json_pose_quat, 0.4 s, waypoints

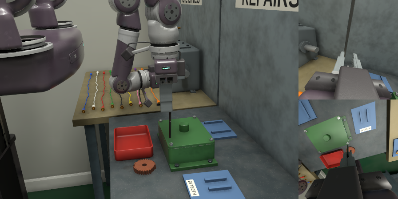R 347 -70 173, -1 0 -100, -12 -99 0, 4. L 456 271 156, 98 20 0, 20 -98 -1, 26. Base. Camera 239 -709 428, 10 93 -34, 99 -12 -6
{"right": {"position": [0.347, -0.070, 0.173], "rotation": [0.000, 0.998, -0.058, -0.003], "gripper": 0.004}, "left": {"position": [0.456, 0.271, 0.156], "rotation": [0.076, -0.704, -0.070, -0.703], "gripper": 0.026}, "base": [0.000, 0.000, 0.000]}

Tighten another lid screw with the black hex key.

{"right": {"position": [0.349, -0.070, 0.155], "rotation": [0.000, 0.998, -0.056, -0.003], "gripper": 0.000}}
